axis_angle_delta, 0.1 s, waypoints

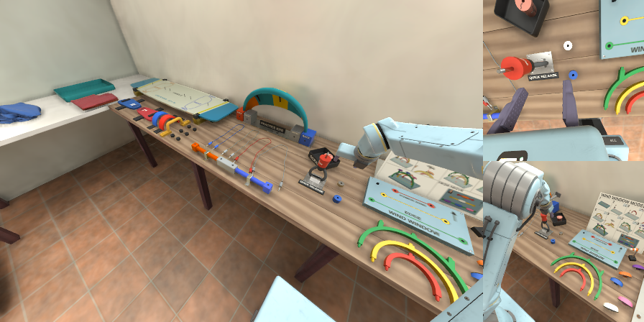R 609 152 1025, 40 3 -91, 7 -100 0, 59. Base. Camera 5 234 1459, 58 44 -69, 60 -80 0

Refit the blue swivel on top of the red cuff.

position: -1.9 -2.9 -6.8; rotation: 0.03 0.56 -0.83 0.9
base: 0.0 0.1 0.0
